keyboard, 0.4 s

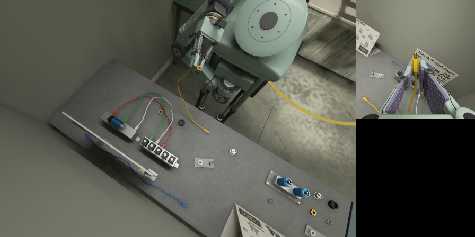R 97 452 383, -32 36 -87, -89 -43 15, 14. Base. Camera 968, 6 93 36, 100 -7 0

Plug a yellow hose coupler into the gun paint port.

> a53 f76 w48 i10 e12 l3 x14
